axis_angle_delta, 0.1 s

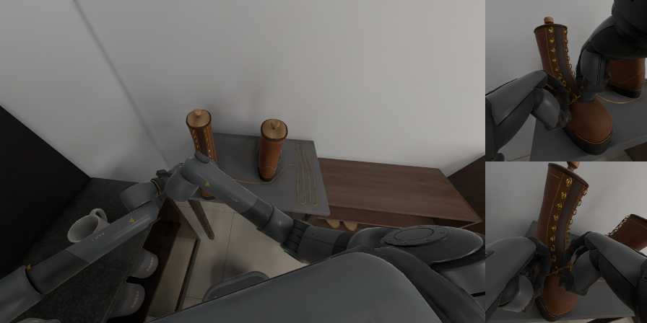R 537 21 104, 31 3 -95, 71 -67 22, 2, tips 18 32 108, 25 59 108, 6 43 75, -13 40 67. L 545 60 80, 7 -68 -73, -88 30 -36, 0, tips 17 -41 107, 24 -52 110, 6 -44 66, -13 -42 58. Base. Camera 125 -20 631, 62 -17 -76, -27 -96 0

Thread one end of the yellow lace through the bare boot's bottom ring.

right position: -0.7 -1.0 2.2; rotation: 0.43 -0.90 0.05 0.4; gripper: 0.4; thumb: 0.0 -0.1 0.0; index: 0.0 0.0 0.0; middle: 0.0 0.0 0.0; ring: 0.0 0.1 0.0
left position: 0.3 0.9 0.9; rotation: 0.15 -0.94 -0.31 5.0; thumb: 0.1 -0.3 -0.1; index: 0.0 0.5 -0.3; middle: 0.0 0.0 0.0; ring: 0.0 0.0 0.0
base: 0.0 0.0 0.0
